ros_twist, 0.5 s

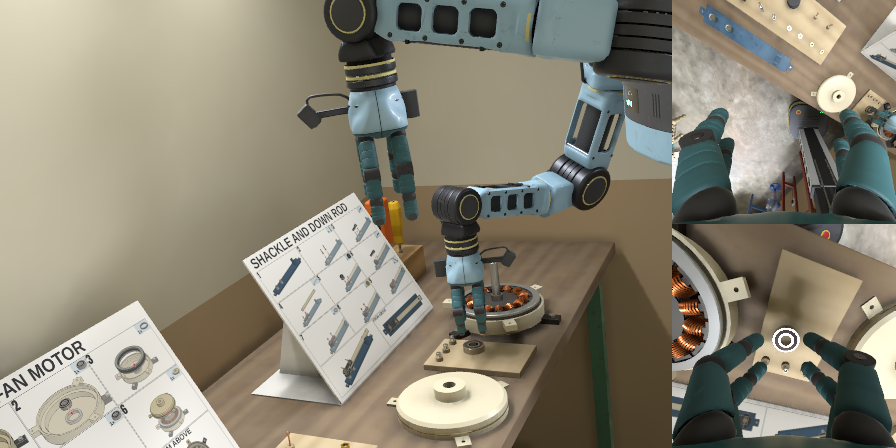R 402 -152 71, -1 0 -100, 20 98 0, 40, tips 18 -28 131, 19 28 131, -19 28 131, -19 -28 131. L 543 280 435, 0 0 -100, 0 -100 0, 112, tips 19 66 131, 19 -66 131, -19 -66 131, -19 66 131. Base. Camera 598 1224 677, 1 -96 -27, -99 3 -16

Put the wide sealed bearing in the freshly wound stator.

right_twist: {linear: {x: 0.002, y: 0.000, z: -0.013}, angular: {x: 0.00, y: 0.01, z: -0.07}}
right_gripper: {position: 0.040}
right_thumb: {thumb_x: 0.000, thumb_y: 0.000, thumb_z: 0.000}
right_index: {index_x: 0.000, index_y: 0.000, index_z: 0.000}
right_middle: {middle_x: 0.000, middle_y: 0.000, middle_z: 0.000}
right_ring: {ring_x: 0.000, ring_y: 0.000, ring_z: 0.000}
left_twist: {linear: {x: 0.000, y: 0.000, z: 0.000}, angular: {x: 0.00, y: 0.00, z: 0.00}}
left_gripper: {position: 0.112}
left_thumb: {thumb_x: 0.000, thumb_y: 0.000, thumb_z: 0.000}
left_index: {index_x: 0.000, index_y: 0.000, index_z: 0.000}
left_middle: {middle_x: 0.000, middle_y: 0.000, middle_z: 0.000}
left_ring: {ring_x: 0.000, ring_y: 0.000, ring_z: 0.000}
cmd_vel: {linear: {x: 0.000, y: 0.000}, angular: {z: 0.000}}
